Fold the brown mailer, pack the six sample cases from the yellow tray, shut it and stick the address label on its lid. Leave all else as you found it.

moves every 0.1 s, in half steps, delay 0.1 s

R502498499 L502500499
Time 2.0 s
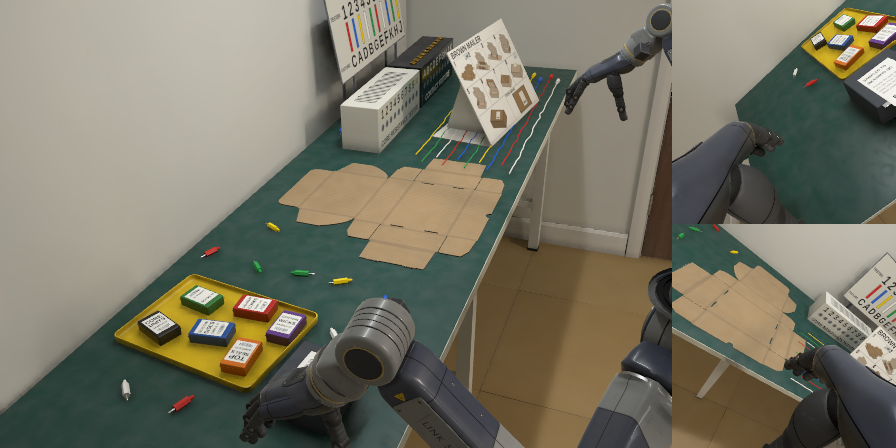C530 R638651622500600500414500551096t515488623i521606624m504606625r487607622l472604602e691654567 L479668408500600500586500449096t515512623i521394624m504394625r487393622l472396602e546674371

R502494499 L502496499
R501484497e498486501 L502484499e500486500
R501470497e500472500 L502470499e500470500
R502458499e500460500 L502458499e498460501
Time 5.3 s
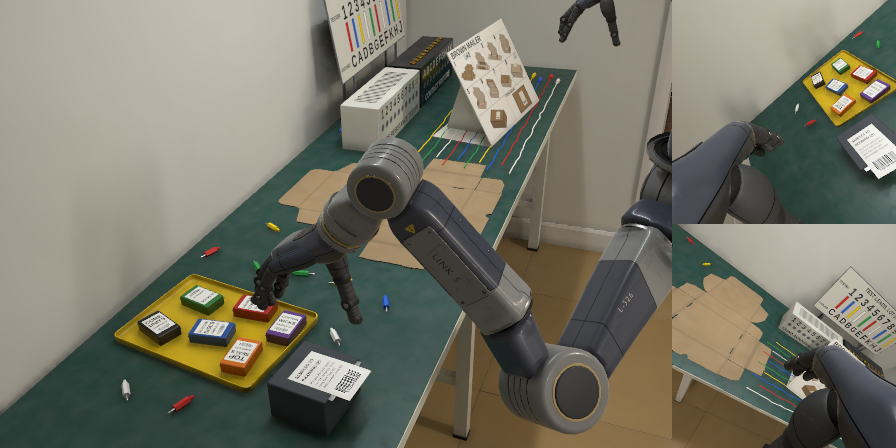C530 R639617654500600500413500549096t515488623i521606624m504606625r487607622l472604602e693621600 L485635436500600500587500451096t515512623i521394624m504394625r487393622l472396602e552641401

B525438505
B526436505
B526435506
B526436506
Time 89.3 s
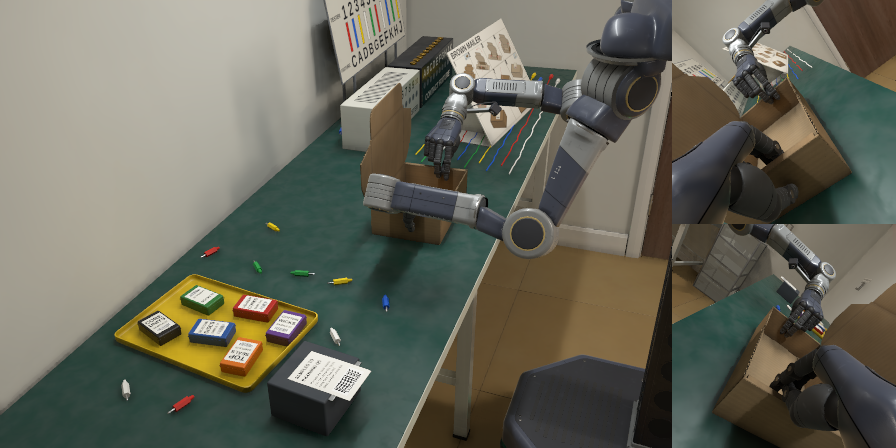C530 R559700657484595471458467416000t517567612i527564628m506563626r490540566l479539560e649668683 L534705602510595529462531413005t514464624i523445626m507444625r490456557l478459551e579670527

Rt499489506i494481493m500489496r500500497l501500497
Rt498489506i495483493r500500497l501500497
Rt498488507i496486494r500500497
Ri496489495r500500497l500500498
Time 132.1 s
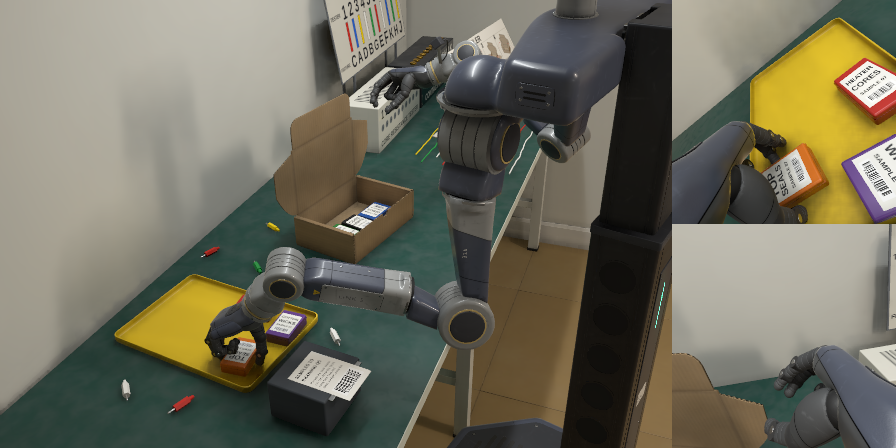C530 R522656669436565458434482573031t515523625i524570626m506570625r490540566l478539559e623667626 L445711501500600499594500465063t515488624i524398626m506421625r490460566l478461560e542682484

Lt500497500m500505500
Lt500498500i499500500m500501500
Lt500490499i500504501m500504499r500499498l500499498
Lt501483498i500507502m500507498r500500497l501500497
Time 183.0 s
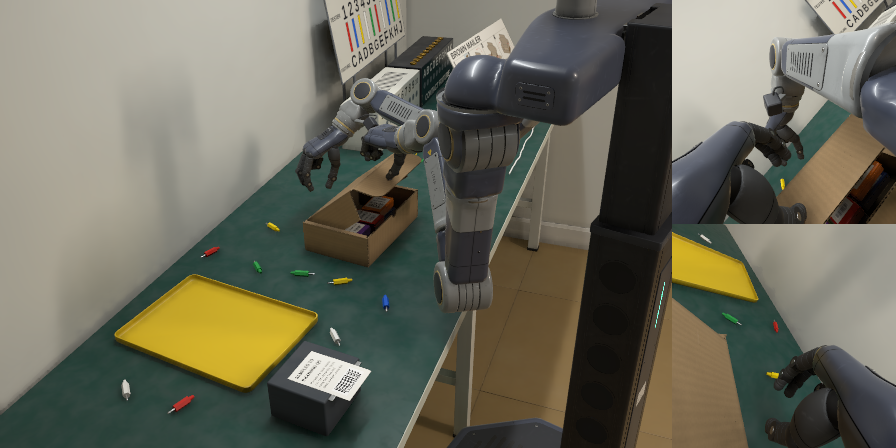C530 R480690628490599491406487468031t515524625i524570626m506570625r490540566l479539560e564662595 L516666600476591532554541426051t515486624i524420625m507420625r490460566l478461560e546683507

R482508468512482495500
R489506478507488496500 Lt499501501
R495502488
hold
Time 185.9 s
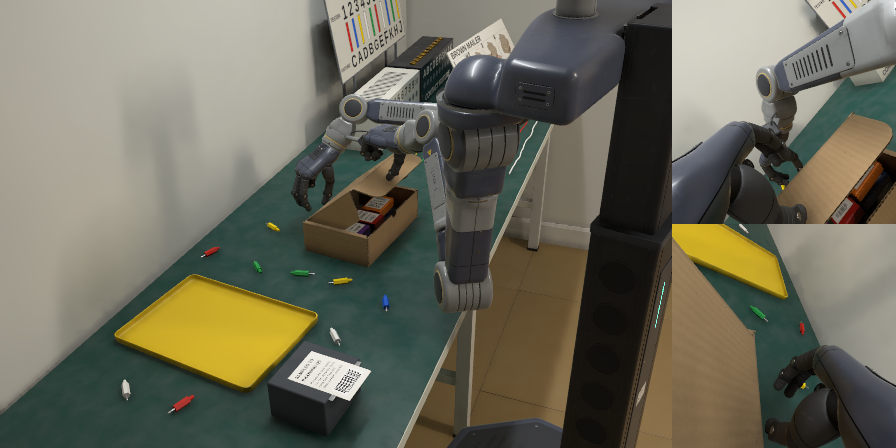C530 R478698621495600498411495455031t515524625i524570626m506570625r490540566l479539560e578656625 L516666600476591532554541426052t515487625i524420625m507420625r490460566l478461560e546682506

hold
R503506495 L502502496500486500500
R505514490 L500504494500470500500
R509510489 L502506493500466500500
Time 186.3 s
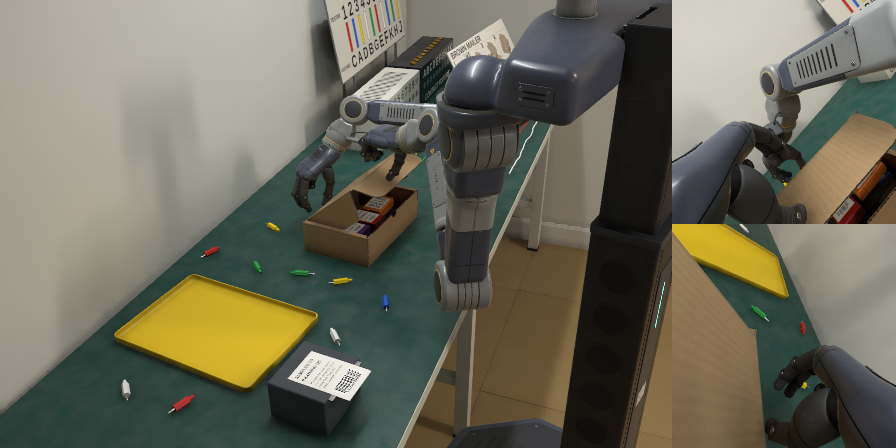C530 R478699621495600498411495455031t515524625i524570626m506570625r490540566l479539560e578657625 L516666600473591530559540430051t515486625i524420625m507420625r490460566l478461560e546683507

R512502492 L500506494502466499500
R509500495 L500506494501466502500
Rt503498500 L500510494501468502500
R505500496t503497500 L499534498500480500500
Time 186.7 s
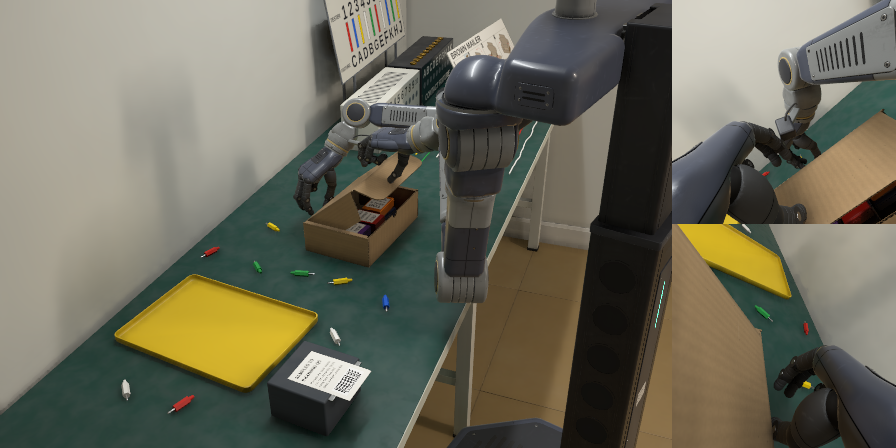C530 R479700620495600498411495455029t513526624i524570626m506570625r490540566l479539560e579658624 L515667598466591523575541449052t515486625i524420625m507420625r490460566l478461560e546682512

Rt504497500 L494560502t501501499
Rt504496500 L487560506
Rt505495501 L481550509
L480544510496500493500
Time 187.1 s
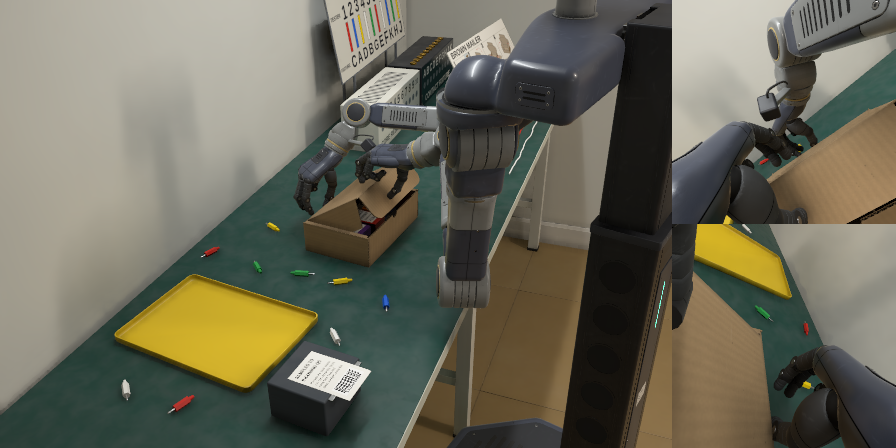C530 R479700620495600498411495455028t513526623i524570626m506570625r490540566l479539560e579658624 L513678599466592521578540453056t514491624i524420625m507420625r490460566l478461560e546682509

Rt506495501 L480540510494500487500t502495500
Rt506495501 L488534505499500498500t502493501
Rt506494501 L503528497506500513500
Rt506494501 L510524494512502519500t501491501
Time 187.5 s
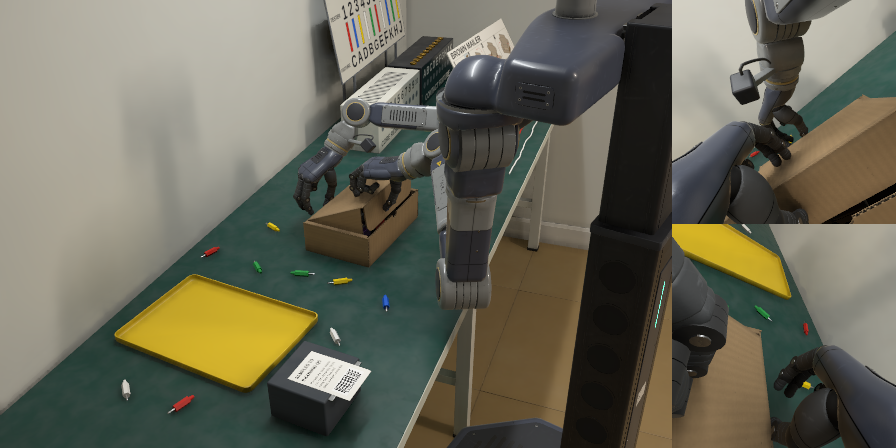C530 R479699620495600498411495455029t514525624i524570626m506570625r490540566l479539560e579658624 L511686601468593519580537452056t515491624i524420625m507420625r490460566l478461560e546682508

L510520494513502518500
L506512495508500512500t501492500
Rt507494501 L502504499t501493500
Lt501493500
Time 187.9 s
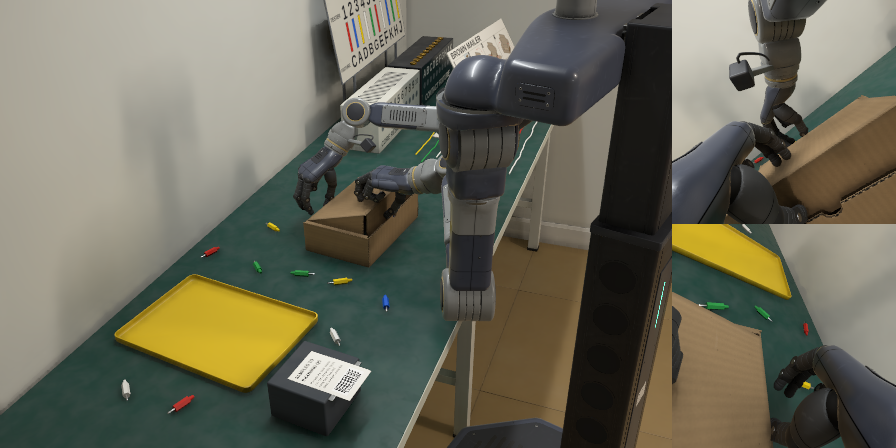C530 R479699620495600498411495455030t514524624i524570626m506570625r490540566l479539560e579658624 L512690600460588525575547455053t515487624i524420625m507420625r490460566l478461560e547683500

hold
Rt507494501
hold
L499500498499500498500t501497500i500498500m500498500
Rt508495500 L503500497494500490500
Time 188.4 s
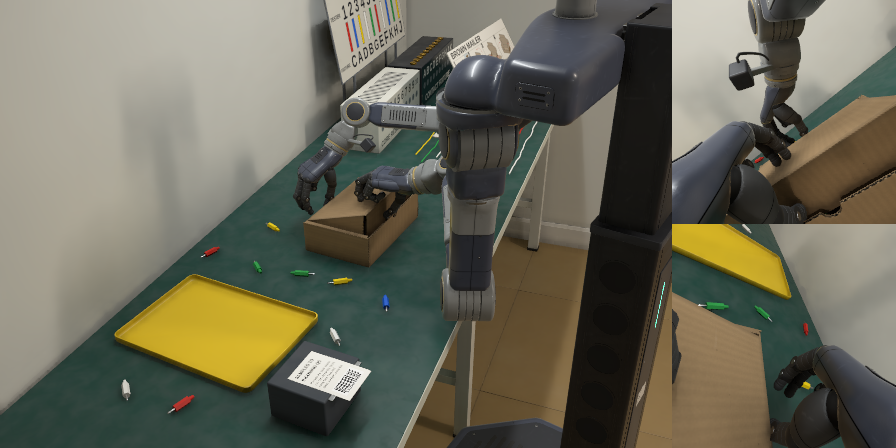C530 R479699620495600498411495455031t514524625i524570626m506570625r490540566l479539560e579658624 L512690600460588525575547455052t515486625i524420625m507420625r490460566l478461560e547683500

R506500498 L508500493488500481500t501498500i500498500m500498500
R507488508 L510500494487500477500
R509472519 L512502492485500474500m499502500
R511454533t503497500 L513508491482502470500t501499499
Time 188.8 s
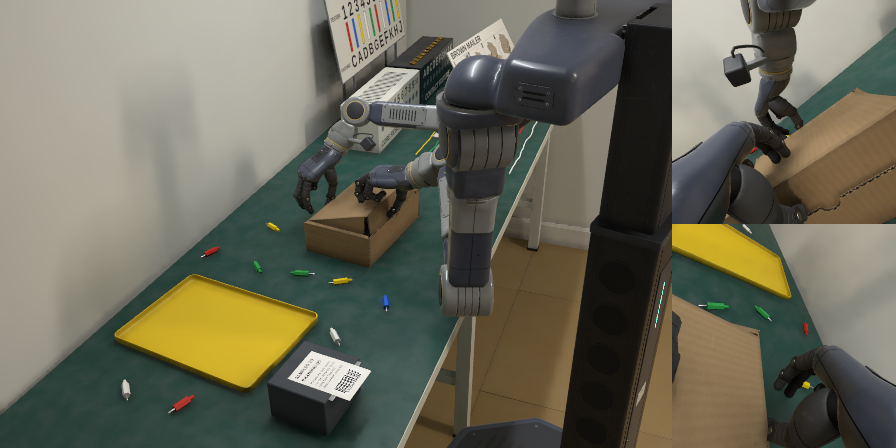C530 R479699621496600498411495455033t519522624i524570626m506570625r490540566l479539560e579658625 L514690599470594518580535452056t515486625i524416625m507415625r490460566l478461560e547683504

R517446544t498500500 L513516491481502469500t500503500i500502500m499505500
R535448552t494504500 L510520494481500469500t499504500
R553454560499498498500t494504500 L506518495483500472500m500506500
R567466555499494498500 L505514496490500482500
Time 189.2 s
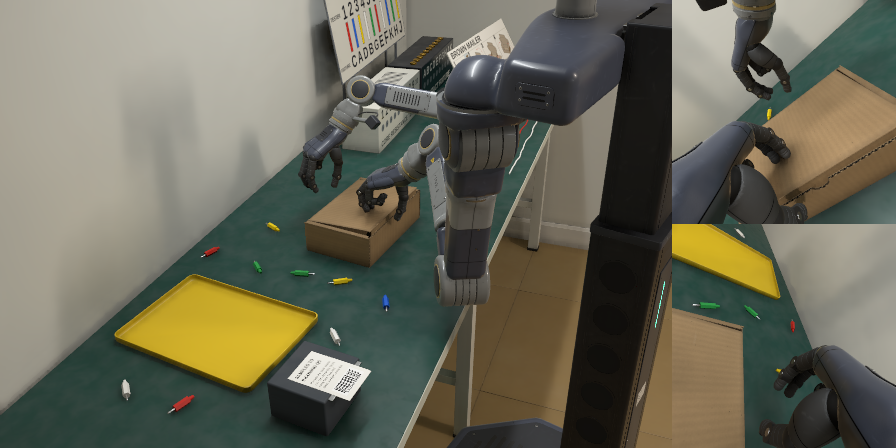C530 R484688630495600498411495455034t519520625i524570626m506570625r490540566l479539560e581655629 L517693597492600505585509448055t516487624i524418625m506416625r490460566l478461560e546682511

R576478547500490497500e545500524 L503512497
R584490535502486496500t499501500e550504520
R586498525503482495500 L505504496i500499500
R577502518503482495500 L506480495
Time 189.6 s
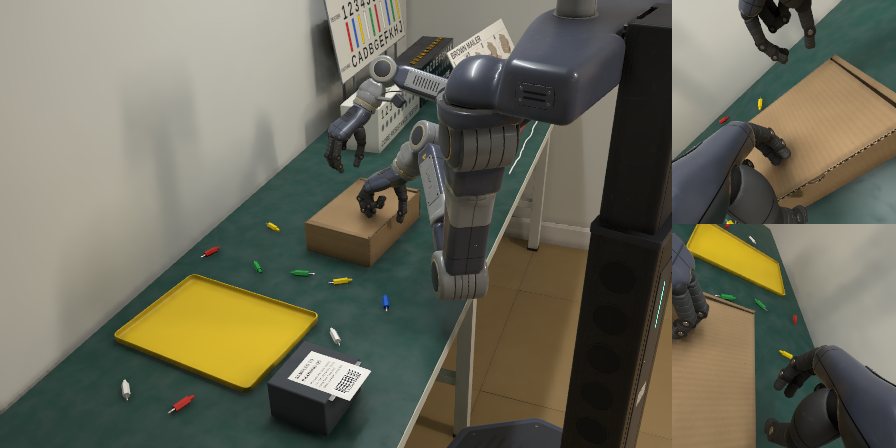C530 R500683641496600498414496449031t515523625i524570626m506570625r490540566l479539560e592656634 L518694597499600501586501448056t515488624i524418625m506418625r490460566l478461560e545681513

R563504514502484496500 L506454492501500502500
R548502509502488496500 L507438483508500512500m500499500
R532500504502492496500 L509440476512500519500
R516500500 L507454475512500519500m500498500
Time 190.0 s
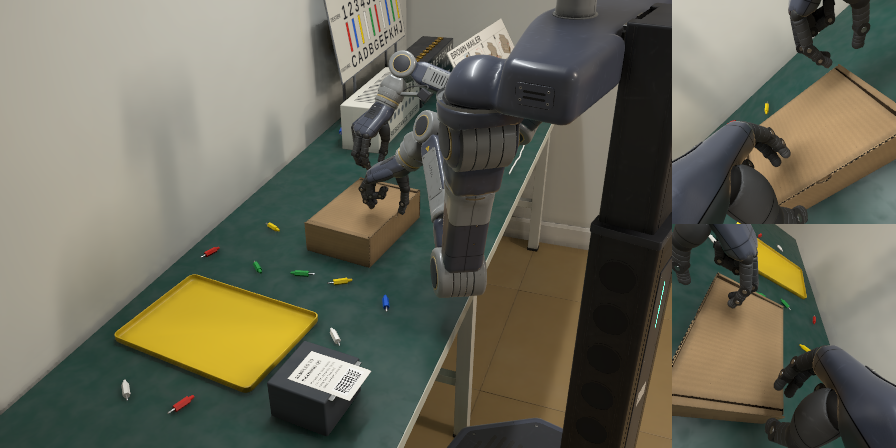C530 R515683645499600500420499439031t515524625i524570626m506570625r490540566l479539560e600658634 L519686595496600503585505448055t515488624i524417625m506420625r490460566l478461560e545681515

R504500499500498500500 L504472478508500515500
L502486487504500507500
hold
R500498497
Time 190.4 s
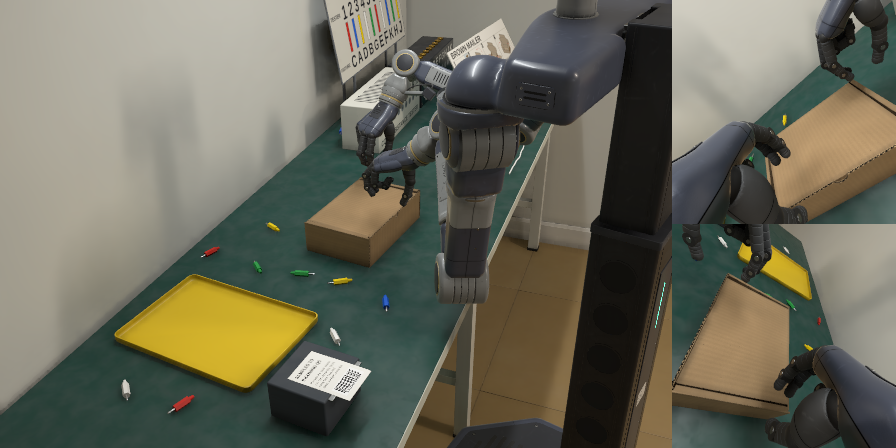C530 R517684645500600500422500438031t515524625i524570626m506570625r490540566l479539560e600658634 L519679591485599509584517449056t515488624i524417625m506418625r490460566l478461560e546682511

hold
B499500501
B495499510
B487497524
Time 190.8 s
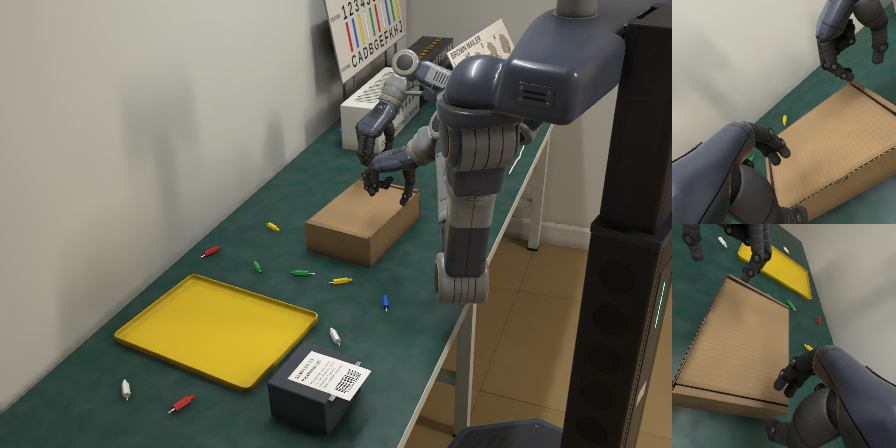C530 R517684645500600500422500438031t515524625i524570626m506570625r490540566l479539560e600658634 L519679591485599509584517449056t515488624i524417625m506418625r490460566l478461560e546682511

B479495539
B472494552
B468492562
B465491567
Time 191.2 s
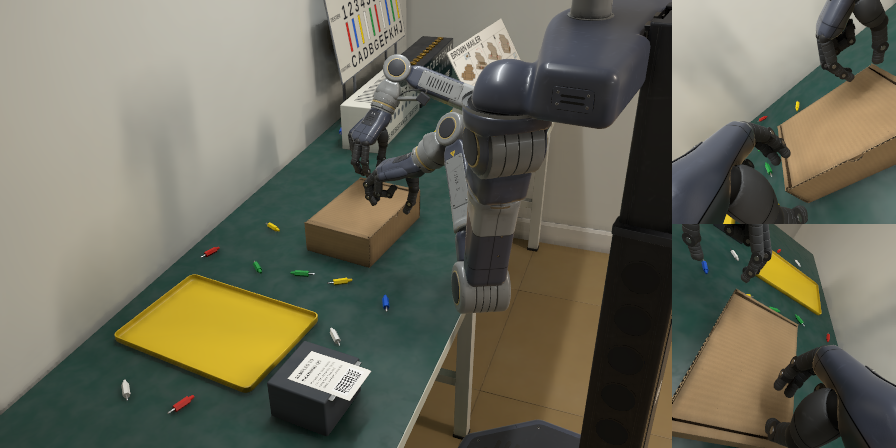C530 R512684632500600500429500429031t515524625i524570626m506570625r490540566l479539560e597658630 L520679579484599507590517459056t515488624i524417625m506418625r490460566l478461560e556682502

B464491568
B465491565
B469492559
B475494549
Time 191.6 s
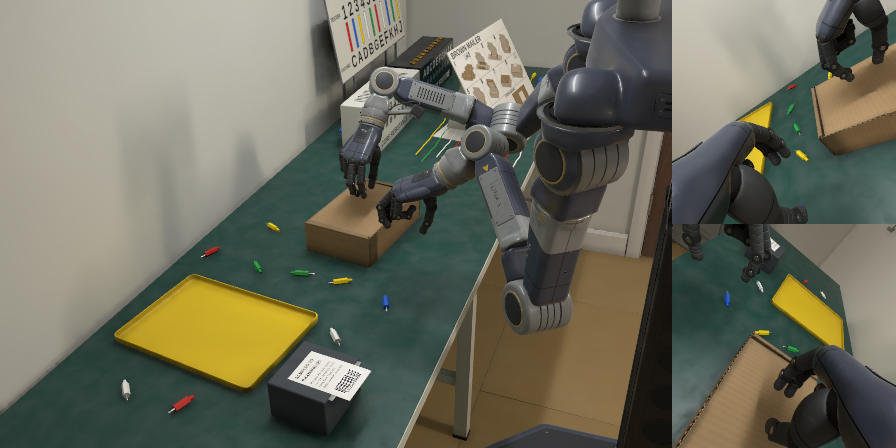C530 R507683606500600500445500416031t515524625i524570626m506570625r490540566l479539560e590658622 L526679555483599504596517478056t515488624i524417625m506418625r490460566l478461560e577682488

B482496535
B490498519
L498500501
hold
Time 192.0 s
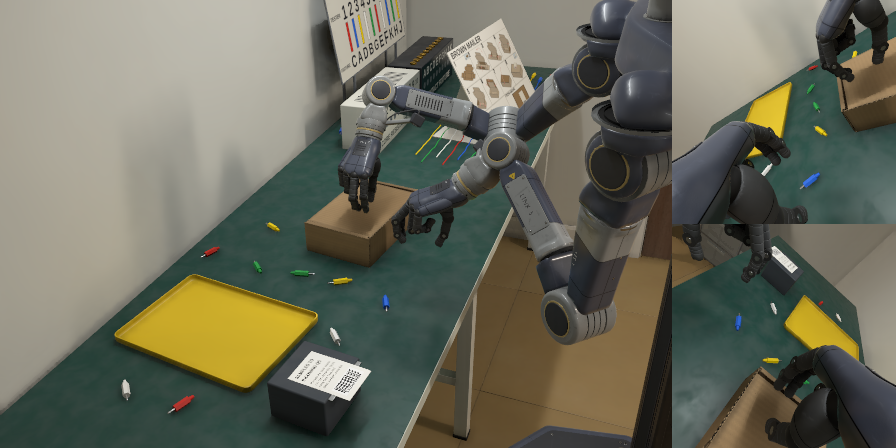C530 R507683592500600500455500411031t515524625i524570626m506570625r490540566l479539560e587658617 L532679544483598502598517489056t515488624i524417625m506418625r490460566l478461560e589682483

hold
hold
hold
hold
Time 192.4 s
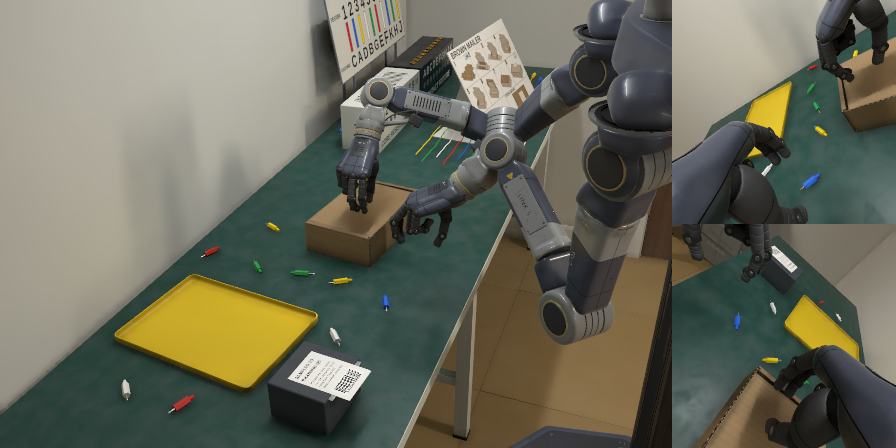C530 R506684592500600500455500411031t515524625i524570626m506570625r490540566l479539560e587658617 L531679544483599502598517489056t515488624i524417625m506418625r490460566l478461560e589682483

hold
hold
hold
hold
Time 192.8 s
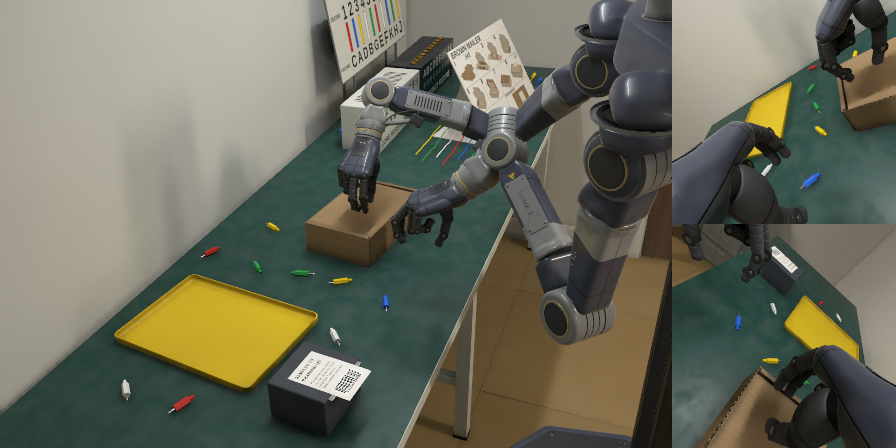C530 R507684592500600500455500411031t515524625i524570626m506570625r490540566l479539560e587658617 L531679544483599502598517489056t515488624i524417625m506418625r490460566l478461560e589682483

L500500479501502504500t500493500i500508500m500507500
L498504459503506510500t500488500i500512500m500512500
L496508439504508513500t500488500i500512500m500512500
L496508424506510515500t500497500i500501500m500501500
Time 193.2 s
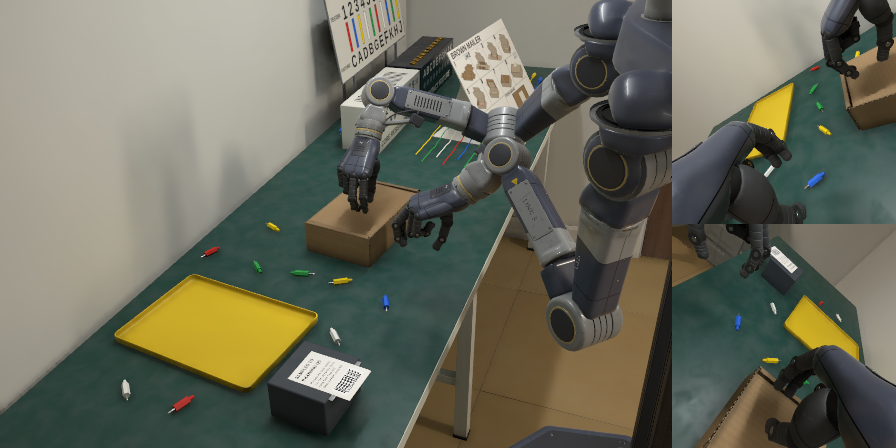C530 R507684592500600500455500411031t515524625i524570626m506570625r490540566l479539560e587658617 L531680540480598503597520487044t515483625i524424625m506424625r490460566l478461560e592683477

L495510412508512519500t501488497i499506499m500505498r500500498l500499498
L494512404507512523500t500499500i500501500m500501500r500499500l501500500
L495512399507514523500t501489498i499507499m500508499r500500499l501500499
L493510400507514523500t499503501i500501500m500501501r500500501l500500501
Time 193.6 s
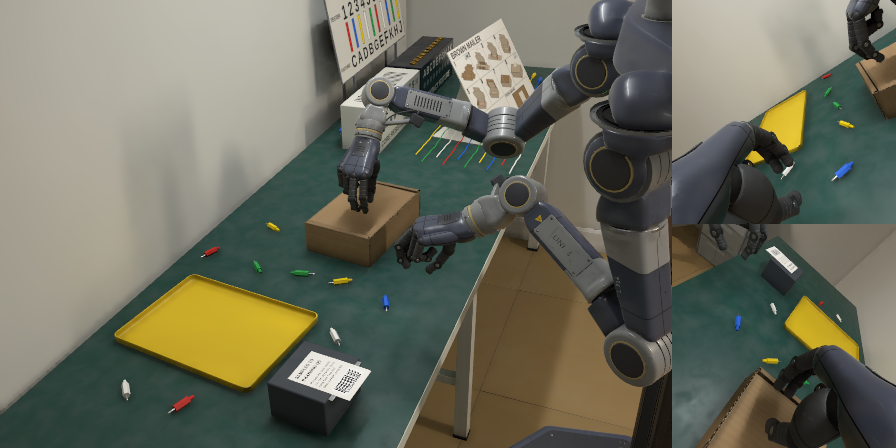C530 R507684592500600500455500411031t515524625i524570626m506570625r490540566l479539560e587658617 L528682522467594510592534480026t516472623i523431625m506431624r490460565l479461559e610680454

L494510402509514522500t500493498i500504499m500503499r500500499l500500499e593418407
L492512402509514522500t499505501i501498501m500498501r500500501l500500501e575412415
L489512401507514523500e555412427
L487512402506512521500e537420441
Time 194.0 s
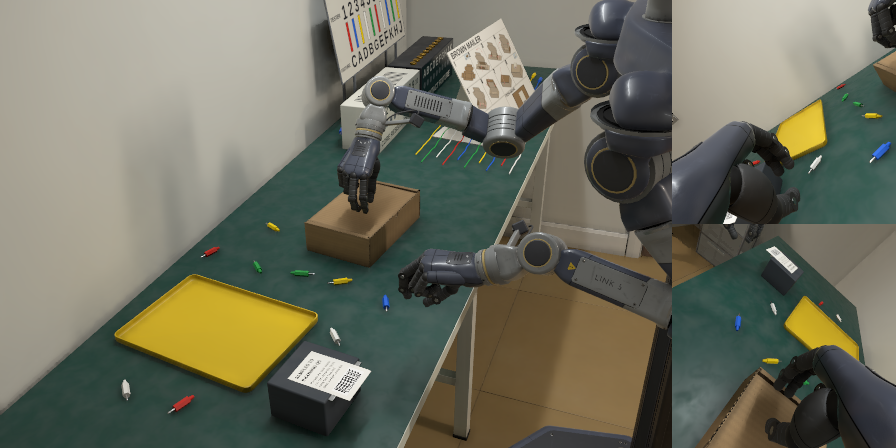C530 R507684592500600500455500411031t515524625i524570626m506570625r490540566l479539560e587658617 L526684500454587520582550473021t515469623i523434625m506434624r490460565l479461559e631662433

L482512403506512521500
L474512407506512521500
L465512410506510519500
L458510414505510517500
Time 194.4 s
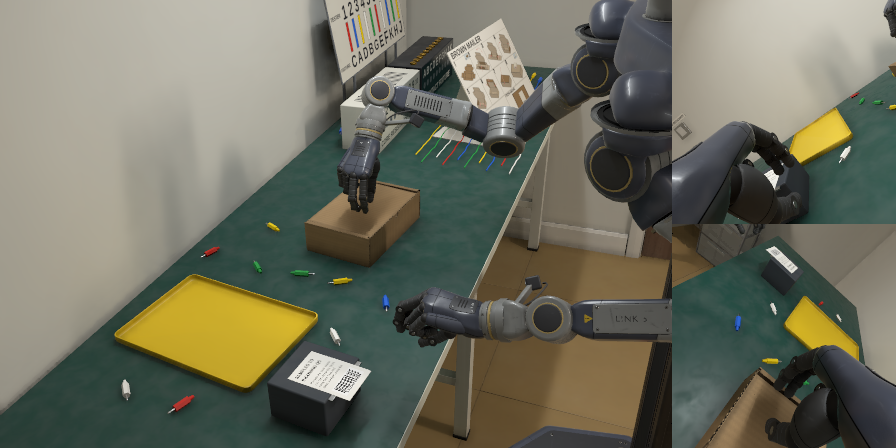C530 R507684592500600500455500411031t515524625i524570626m506570625r490540566l479539560e587658617 L521687479444578528571563468028t515474624i524431626m506432625r490460566l479461560e635648421

L457510425504508513500
L460508435505506511500
L466506450503504510500
L477504463502504506500
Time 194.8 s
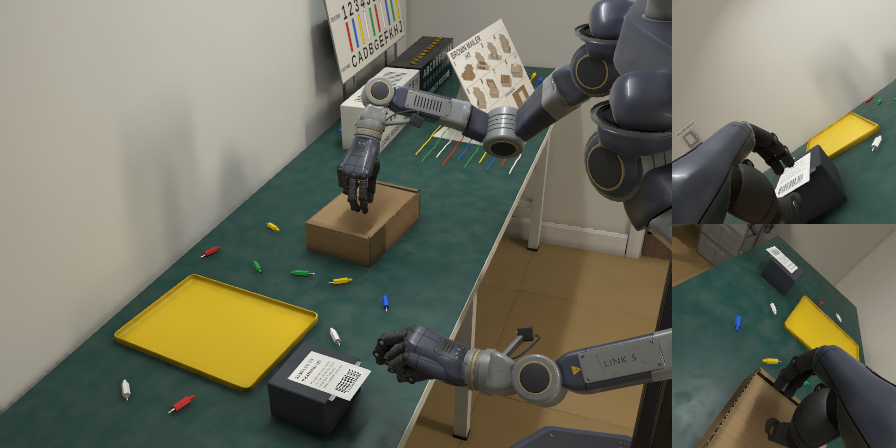C530 R507684592500600500455500411031t515524625i524570626m506570625r490540566l479539560e587658617 L511689462438570535562571467028t515474624i524431626m506432625r490460566l479461560e627646415

L489502483501502504500
hold
hold
hold
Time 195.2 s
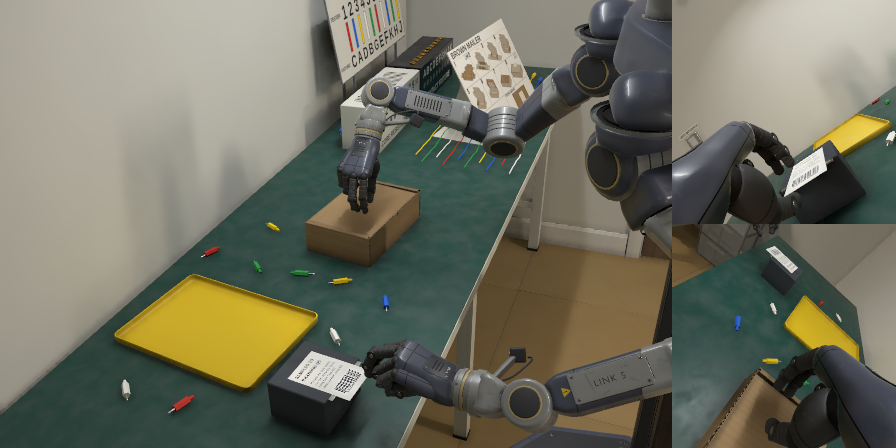C530 R507684592500600500455500411031t515524625i524570626m506570625r490540566l479539560e587658617 L507690457437568537559573466028t515474624i524431626m506432625r490460566l479461560e624647414

hold
hold
hold
L502500501
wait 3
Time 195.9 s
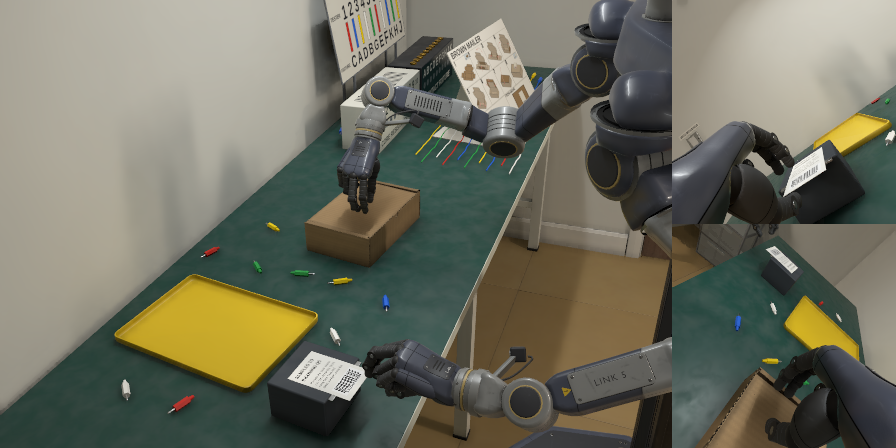C530 R507684592500600500455500411031t515524625i524570626m506570625r490540566l479539560e587658617 L507690458437568537559573466028t515474624i524431626m506432625r490460566l479461560e624647414

L490512507
L475526514500498500500
L466526519
L463518522
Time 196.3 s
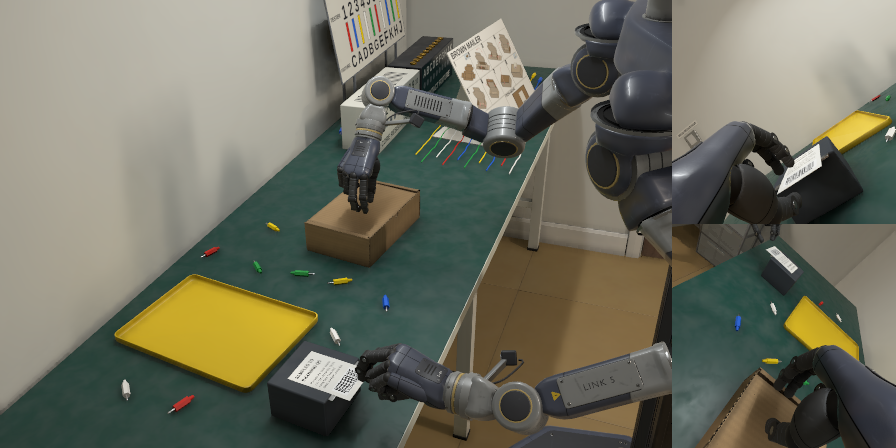C530 R507684592500600500455500411031t515524625i524570626m506570625r490540566l479539560e587658617 L503694459436568537559573467028t515474624i524431626m506432625r490460566l479461560e621651415

L468510520
L479502515
L490498507
hold
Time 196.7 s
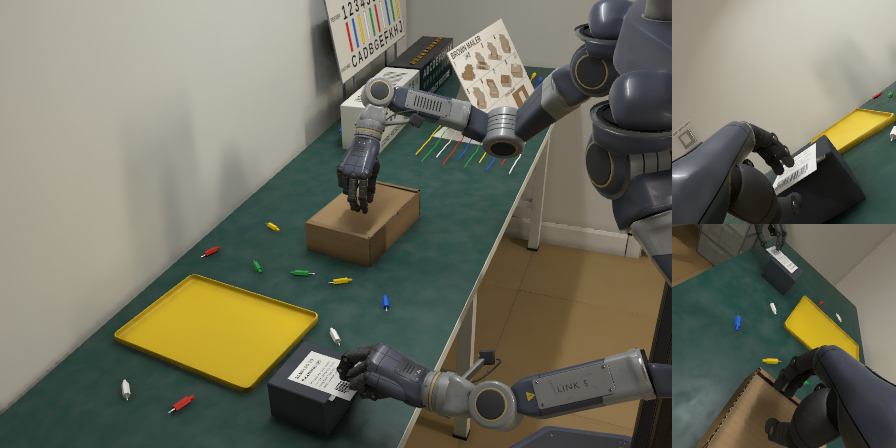C530 R507684592500600500455500411031t515524625i524570626m506570625r490540566l479539560e587658617 L497696463437568537559573467028t515474624i524431626m506432625r490460566l479461560e614655416

hold
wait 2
Lt500496500i500505500m500504500
Lt500495500i500506500m500505500
Lt500495500i500506500m500505500
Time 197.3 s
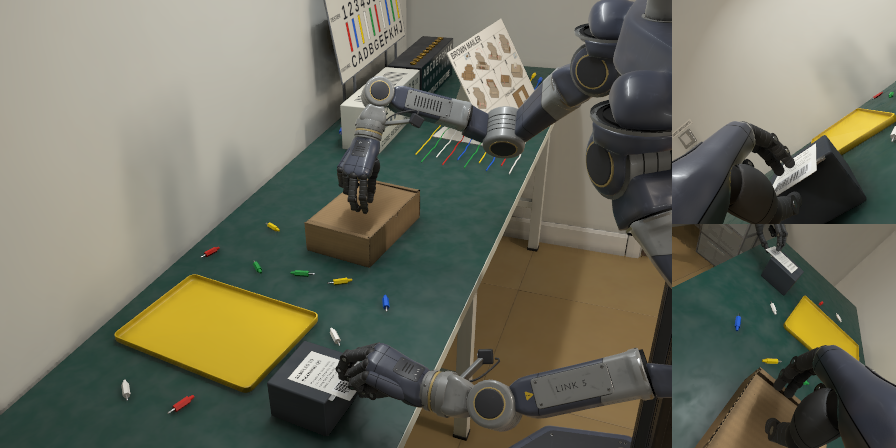C530 R507684592500600500455500411031t515524625i524570626m506570625r490540566l479539560e587658617 L497696463436568536559573467024t515473624i524434626m506434626r490460566l479461560e614655416

Lt500496500i500506500m500505500
Lt500496500i500506500m500505500
Lt500496500i500506500m500505500
Lt500496500i500507500m500505500
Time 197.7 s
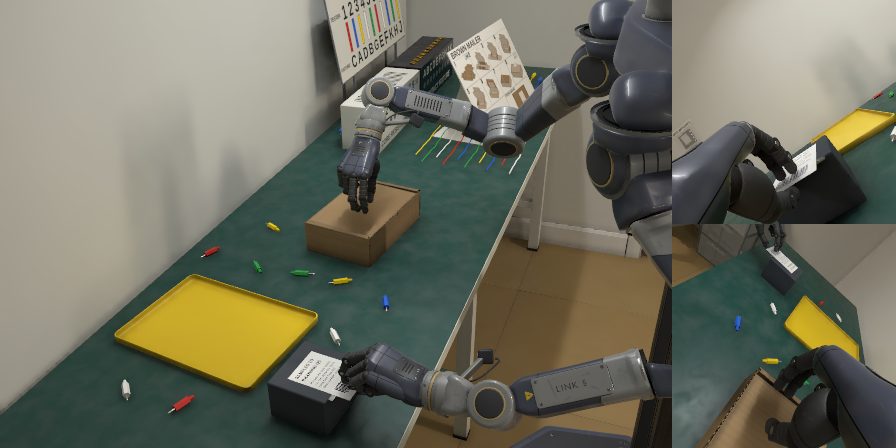C530 R507684592500600500455500411031t515524625i524570626m506570625r490540566l479539560e587658617 L497696463436568536559573467011t515467624i524442626m506440626r490460566l479461560e614655416

Lt500496500i500507500m500505500
Lt500496500i499504499m500506499
Lt500494500i499501499m500501500
Lt501492498i498507498m500504498r500500499l500500499
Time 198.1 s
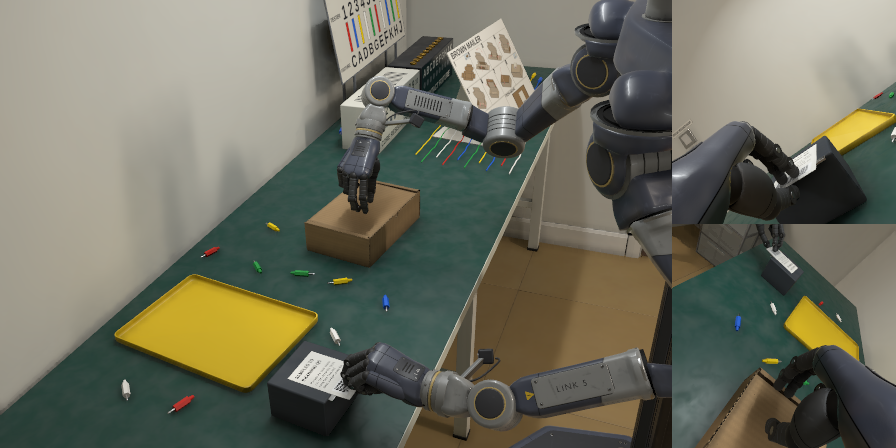C530 R507683592500600500455500411031t515524625i524570626m506570625r490540566l479539560e587658617 L497695463436568537559573467006t515466625i524446626m506445626r490460566l479461560e614655416

Lt501491497r500500498l500500498
Lt501491497i499509498m500507497r500500497l500500497
hold
Lt501491497m499505498r500499498l500499498
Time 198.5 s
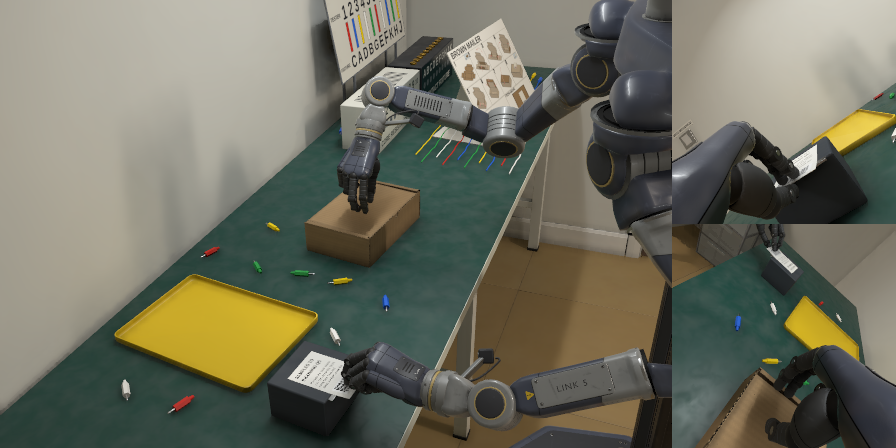C530 R507684592500600500455500411031t515524625i524570626m506570625r490540566l479539560e587658617 L497695463436568537559574467003t515465625i524448626m507446625r490460564l479461557e614655416

Lt501489497r500499498
Lt501488496m499505498l500499498
Lt501486496i498506498r500500498
hold
L502504499t501485495i497507497m500506497r499499498l501500499
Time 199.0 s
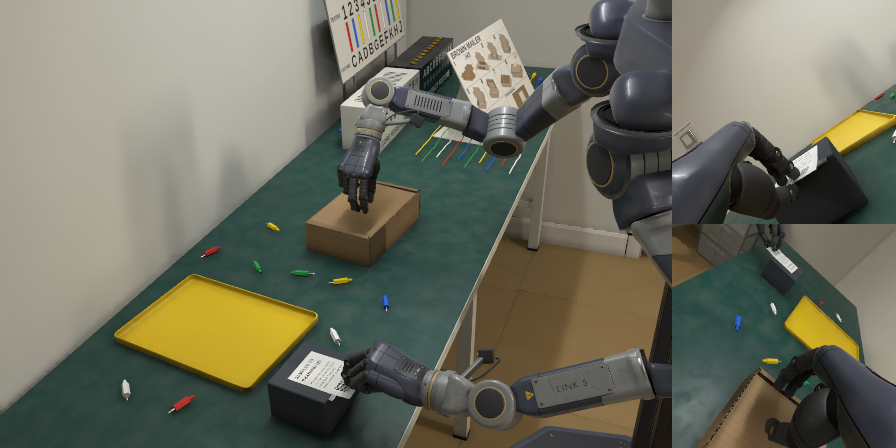C530 R507684592500600500455500411031t515524625i524570626m506570625r490540566l479539560e587658617 L497695463436567537559574467002t515464625i525449626m506447625r490459561l478460555e614655416

Lt501484495i497509497m500507497l501500498
L500500500t501484494m500508496r500499498
L500494500t502483494i498510497l500499499
L498490501t502482493m499508496r500499498l500499499
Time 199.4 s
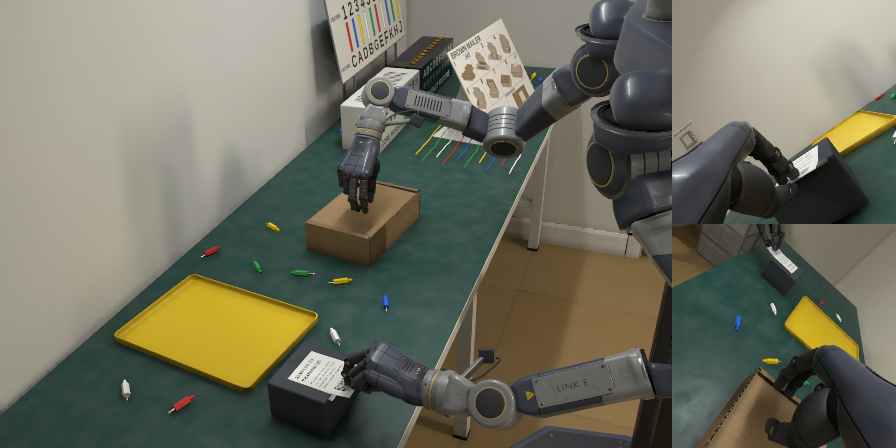C530 R507684592500600500455500411031t515524625i524570626m506570625r490540566l479539560e587658617 L497694463436567537559574467000t515463624i524449626m506447625r490458559l479460553e614655416

L497484503i497511495m499508495l500499499
L497472503t501482493m499508496
L499460502
L501444502501500502500
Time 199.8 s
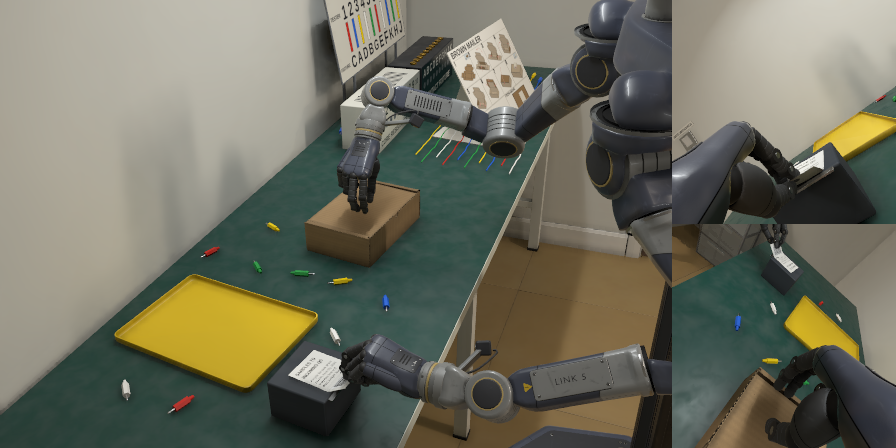C530 R507684592500600500455500411031t515524625i524570626m506570625r490540566l479539560e587658617 L496691464436568537559573467000t515461624i524452625m506449624r490457557l478458552e613653414

L504430501501500504500t503482493i497506498r500500499l500500499
L513426494505500509500
L522430489508500512500
L524442489506500513500
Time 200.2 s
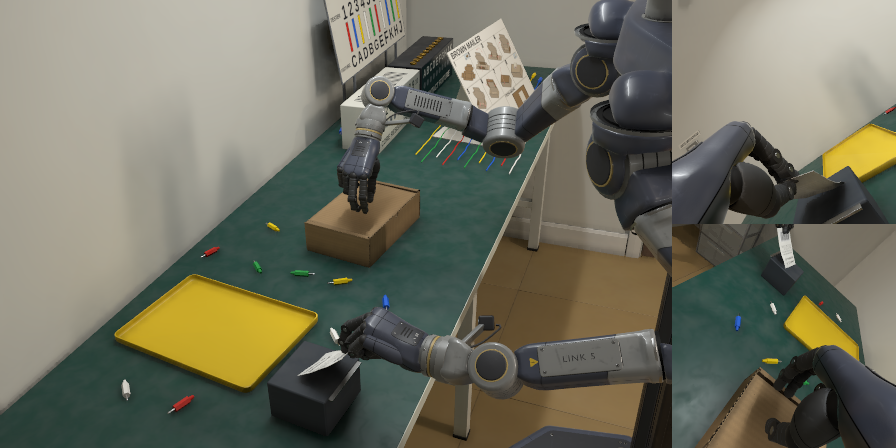C530 R507684592500600500455500411031t515524625i524570626m506570625r490540566l479539560e587658617 L496677463434565538557576468000t514460624i523452625m506448625r490457557l478458551e615647410

L520456490505500511500
L513476494
hold
hold
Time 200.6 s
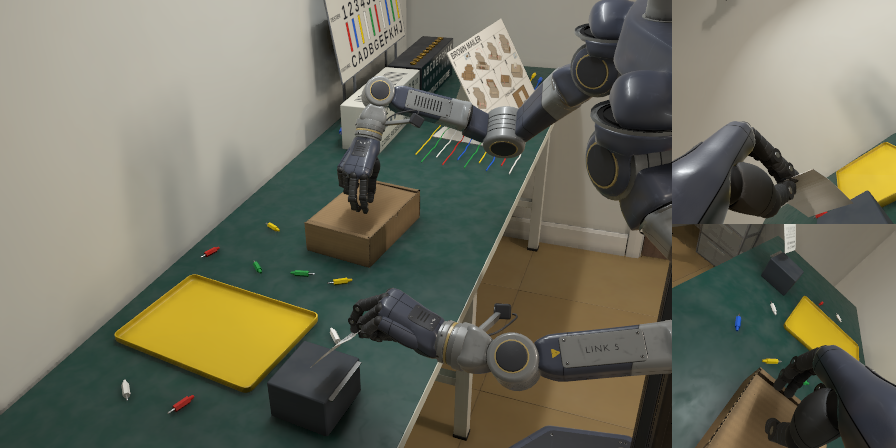C530 R507683592500600500455500411031t515524625i524570626m506570625r490540566l479539560e587658617 L500667461430559540551581471000t514460623i523452625m506448625r490457556l478458551e621645411

hold
R505498517500504500500 L499498519
R511498536500508500500 L496498543
R514500554500512500500 L494500564m499509495r500499499
